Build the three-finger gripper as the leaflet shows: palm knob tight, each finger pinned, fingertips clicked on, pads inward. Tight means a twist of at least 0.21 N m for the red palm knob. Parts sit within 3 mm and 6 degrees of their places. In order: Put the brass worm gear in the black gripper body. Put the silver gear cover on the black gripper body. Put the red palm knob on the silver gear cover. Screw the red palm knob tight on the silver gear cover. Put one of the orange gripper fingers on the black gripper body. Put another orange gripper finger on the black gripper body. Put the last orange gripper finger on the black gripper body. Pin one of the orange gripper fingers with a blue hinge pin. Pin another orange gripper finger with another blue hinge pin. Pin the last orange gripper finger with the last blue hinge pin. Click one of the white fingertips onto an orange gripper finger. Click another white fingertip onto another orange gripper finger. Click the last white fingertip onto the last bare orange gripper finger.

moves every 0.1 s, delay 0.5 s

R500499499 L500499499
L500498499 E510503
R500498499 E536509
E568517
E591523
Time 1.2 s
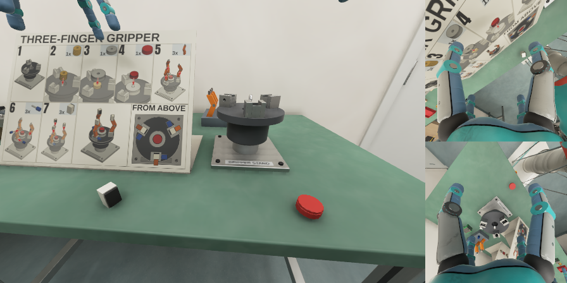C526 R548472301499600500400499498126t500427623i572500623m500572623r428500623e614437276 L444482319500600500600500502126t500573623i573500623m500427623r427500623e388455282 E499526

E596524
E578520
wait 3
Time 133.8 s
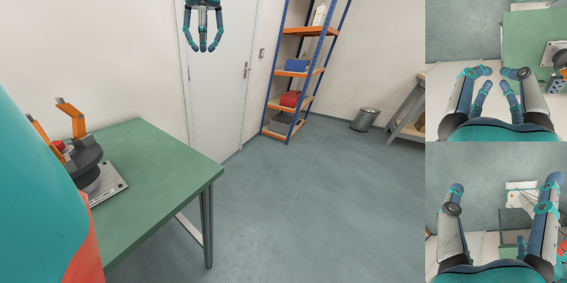C533 R614497231500600500400500503126t500427623i592500612m500572624r405500610e616447155 L494499363496600502500502400023t500518623i518500623m500482623r482500623e423451341 E544533

B520504502
B510504497
B503504496
B500504500
B499504506
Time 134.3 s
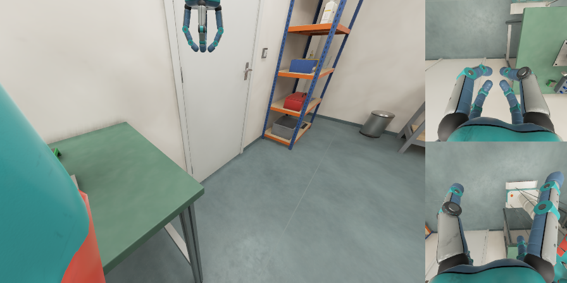C533 R614497231500600500400500503126t500427623i592500612m500572624r405500610e617447156 L494499363496600502500502400023t500518623i518500623m500482623r482500623e424451342 E544533

B498504514
B498504523
B498505529
R498498499 B498506531
L499499500 B498507535
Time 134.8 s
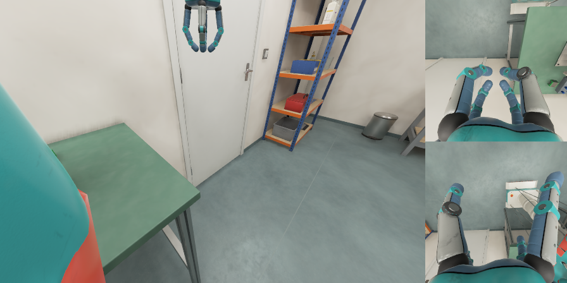C533 R615497231500600500400500503126t500427623i592500612m500572624r405500610e619447158 L494499363496600502500502400023t500518623i518500623m500482623r482500623e426451344 E544533

B498508539
B498509544
R499498500 L499498499 B498510548
B498512552
B498513556
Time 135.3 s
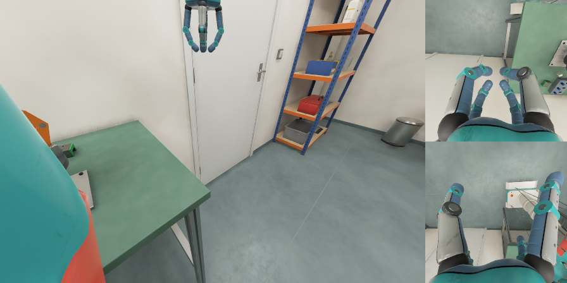C533 R615497231500600500400500503126t500427623i592500612m500572624r405500610e618447157 L494499363496600502500502400023t500518623i518500623m500482623r482500623e427451345 E544533

L499499500 B498515561
R500499500 B498516566
B499518570
B500520574
B500521576
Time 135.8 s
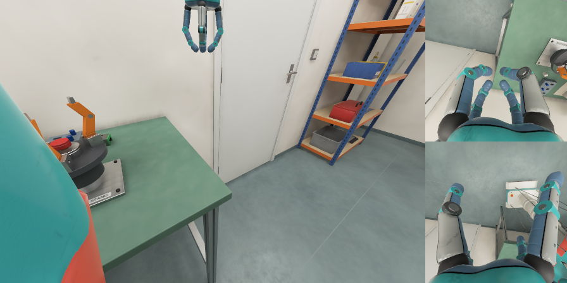C533 R614497231500600500400500503126t500427623i592500612m500572624r405500610e618447156 L494499363496600502500502400023t500518623i518500623m500482623r482500623e428451345 E544533

B500523576
R499498500 L499498500 B500525578
L499498500 B500528578
B500530578
B500532579
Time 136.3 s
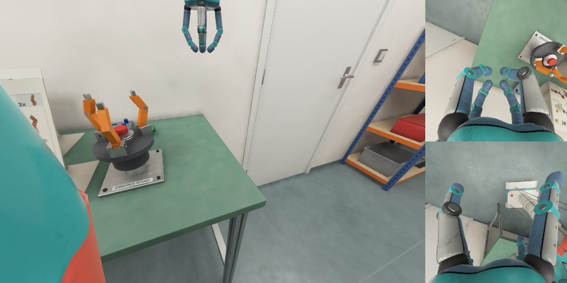C533 R615497231500600500400500503126t500427623i592500612m500572624r405500610e617448155 L493499363496600502500502400023t500518623i518500623m500482623r482500623e429451345 E544533

B499534578
B499537575
B499540579
B499542581
B498545574
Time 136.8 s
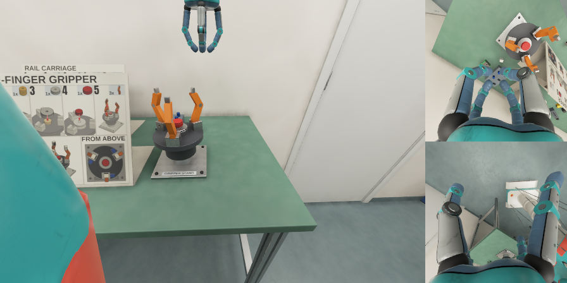C533 R614497231500600500400500503126t500427623i592500612m500572624r405500610e617447154 L493499363496600502500502400023t500518623i518500623m500482623r482500623e429451346 E544533

B497548573
B497551577
L498498500 B497554576
B497557570
R500499500 B497559568
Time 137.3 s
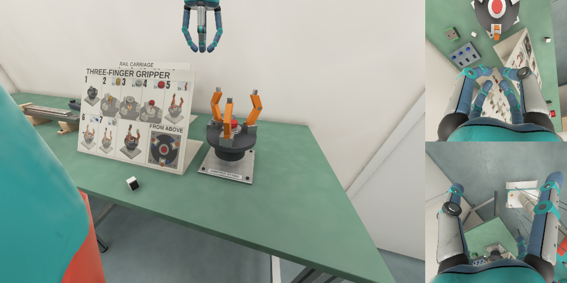C533 R614497231500600500400500503126t500427623i592500612m500572624r405500610e617447154 L493499363496600502500502400023t500518623i518500623m500482623r482500623e429451345 E544533

B497562564
L500499500 B496566561
B495568560
B495571559
B496574559
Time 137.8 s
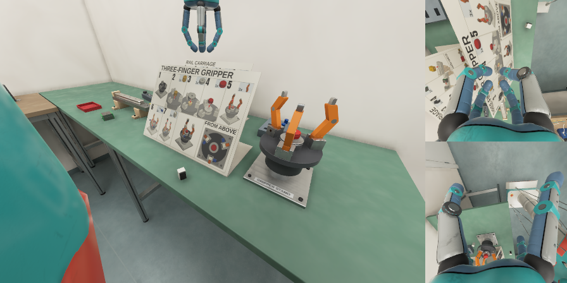C533 R614497231500600500400500503126t500427623i592500612m500572624r405500610e616447154 L493499363496600502500502400023t500518623i518500623m500482623r482500623e429451345 E544533

B496576566
R499498500 L500498500 B497578577
R497498500 L497497499500499500500 B500578596
R497498503500499500500 B505580589
B509580557
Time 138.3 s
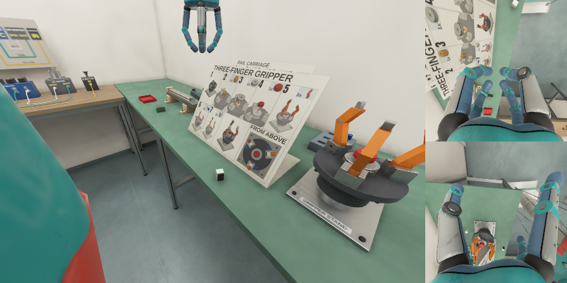C533 R614497231500600500400500503126t500427623i592500612m500572624r405500610e618447156 L493499363496600502500502400023t500518623i518500623m500482623r482500623e428451345 E544533

R503500499 B508579540
R502499491 L503495494 B506581534
B505584529
B504585527
B503586526
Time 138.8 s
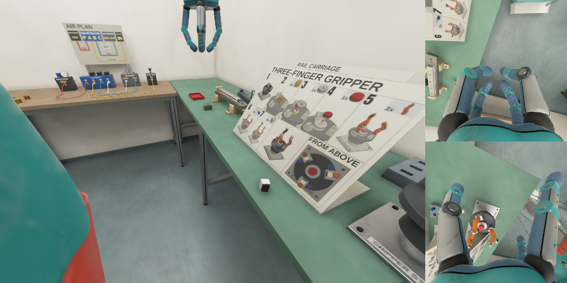C533 R614497232500600500400500502126t500427623i592500612m500572624r405500610e618447154 L493499363497600502501502400023t500518623i518500623m500482623r482500623e429451344 E544533

B504587523
B504589516
B503590512
B502591508
B502592503
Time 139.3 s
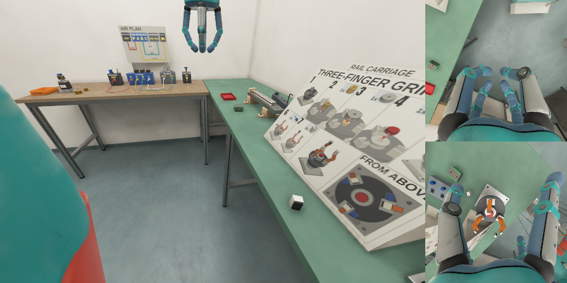C533 R614497231500600500400500502126t500427623i592500612m500572624r405500610e618447155 L493499364496600502501502400023t500518623i518500623m500482623r482500623e428451344 E544533

L500497498 B502593499
R499498498 B501594495
B501595490
L501498497500501500500 B499594499
L499497498
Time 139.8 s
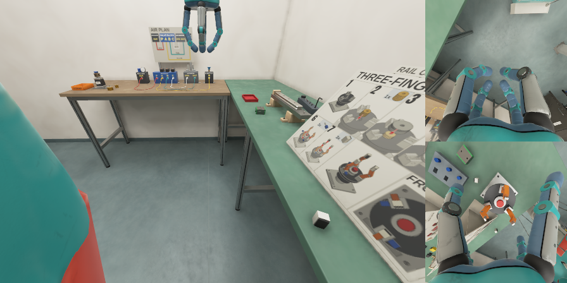C533 R614497231500600500400500503126t500427623i592500612m500572624r405500610e618447157 L493499364496600502501502400023t500518623i518500623m500482623r482500623e426451343 E544533

hold
R498499503 L497500502
R500499502
R503499498500501500500 L504498498
R500498495
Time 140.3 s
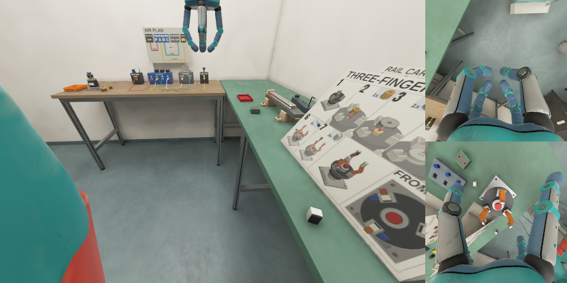C533 R614497231500600501400499503126t500427623i592500612m500572624r405500610e618447158 L493499363496600502500502400023t500518623i518500623m500482623r482500623e426451344 E544533

hold
R497498500 L496498500
hold
hold
R500499499 L502499500 B499501478 E495500
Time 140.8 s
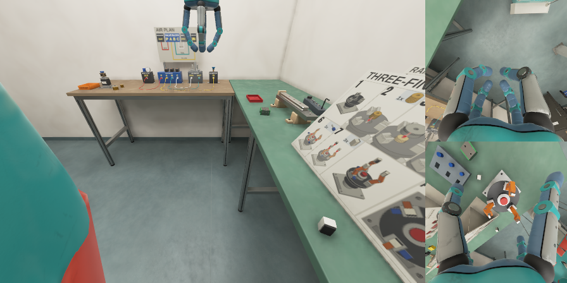C533 R614497231500600500400500503126t500427623i592500612m500572624r405500610e621447163 L493499363496600502500502400023t500518623i518500623m500482623r482500623e421451340 E544533

R502499489500502500500 L513499498500503500500 E479500
R500499482501503500500 L514496496 E453500
L507497495 E423500
R499499506500499500500 L495500501 E394500
R498499511 L490500501500498500500 E369500
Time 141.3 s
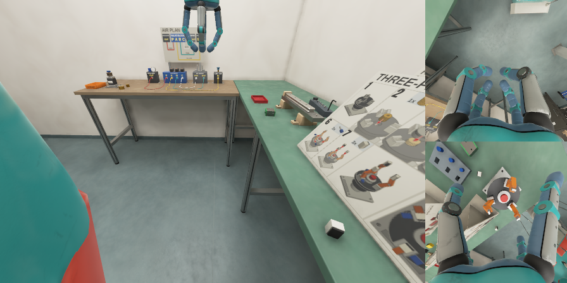C533 R614497231500600500400500503126t500427623i592500612m500572624r405500610e620447159 L493499364497600502500502400023t500518623i518500623m500482623r482500623e424451342 E544533

R497498506500498500500 L491498496 E350500
R498498501 L495497494500499500500 E339500
R498498500500499500500 L497498496 E335500
R498499501 E339500
R499499501 L499499499 E351500
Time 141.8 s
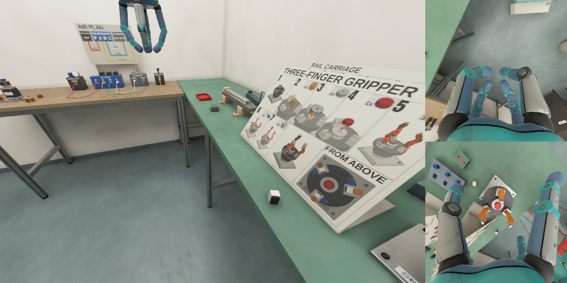C533 R607497268500600500404500471126t500427623i592500612m500572624r405500610e636447199 L450499353496600501532502405023t500518623i518500623m500482623r482500623e393451312 E524533

E370500
E395500
E425500
E457500
hold
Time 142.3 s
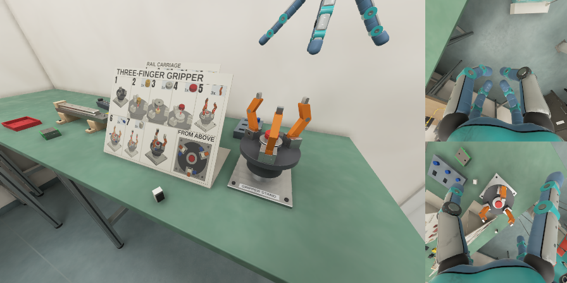C533 R538497335500600500462500408126t500427623i592500612m500572624r405500610e608448314 L372499269497600497593502465023t500518623i518500623m500482623r482500623e366451198 E475533

hold
hold
hold
hold
hold
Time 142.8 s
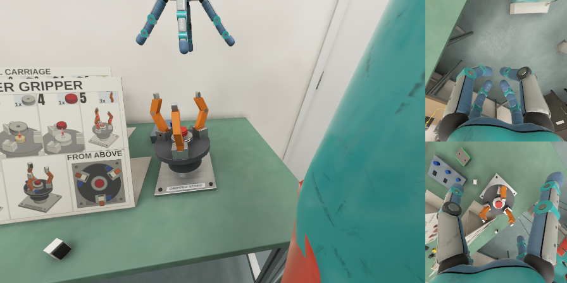C533 R485497340500600500508500400126t500427623i592500612m500572624r405500610e557448353 L367499205499600496599502511023t500518623i518500623m500482623r482500623e394451140 E448533

R497505506501503501500t500505500m500495500
R493512512503506502500t500512500m500488500
R491516516504508503500t500512500
R490517517503509504500t500510500m500490499
R489518518503509504500t500507500m500490499
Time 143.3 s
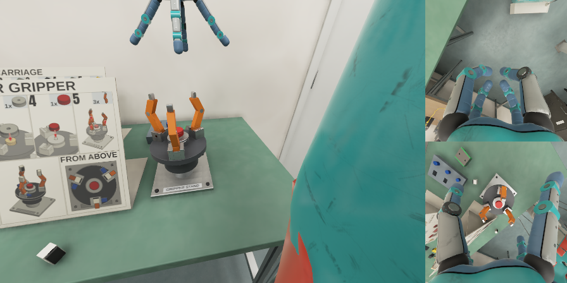C533 R483497340500600500509500400126t500427623i592500612m500572624r405500610e555448354 L367499204499600496599502512023t500518623i518500623m500482623r482500623e395451139 E447533

R489519520504509504500t500505500m500490500
R489519520504510504500t500505500m500489500
R489519520504510505500t500506500m500488500
R489519520504510505500t500507500m500489500
R489519520504510505500t500508500m500488500
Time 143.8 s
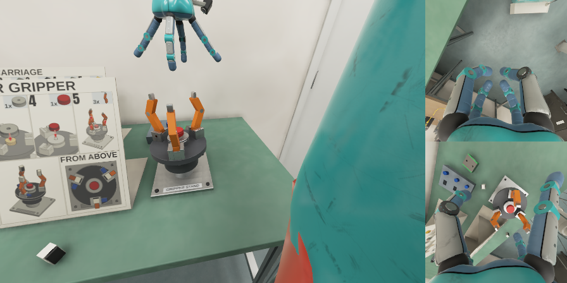C533 R479505348495600504496504400104t500441624i592500612m500559624r405500610e554450354 L367499204499600496599502512023t500518623i518500623m500482623r482500623e395451139 E447533

R489519519503509505500t500508500m500488500
R489519520503509505500t500507500m500488500
R489520520503510505500t500507500m500487500
R488519520503510506500t500512500m500487500
R489519520503509506500t500512500m500489500e492508500 L501498500
